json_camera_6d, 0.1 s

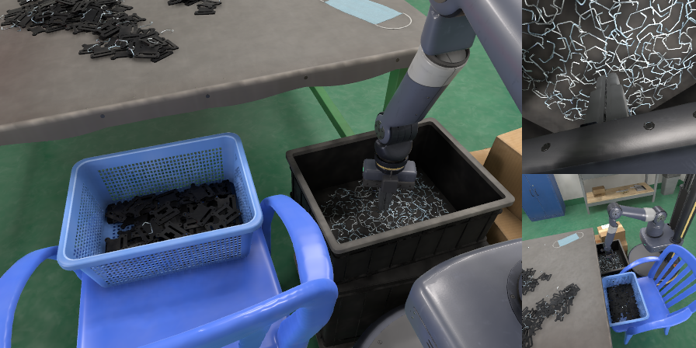R 296 74 971, 8 77 63, 98 5 -18, 0. Camera 1117, -6 -71 -70
{"arm": {"position": [0.296, 0.074, 0.971], "rotation": [0.173, -0.634, 0.753, 0.982, 0.049, -0.184], "gripper": 0.000}}

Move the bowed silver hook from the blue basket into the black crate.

{"arm": {"position": [0.304, 0.086, 0.988], "rotation": [0.174, -0.637, 0.751, 0.981, 0.050, -0.185], "gripper": 0.000}}
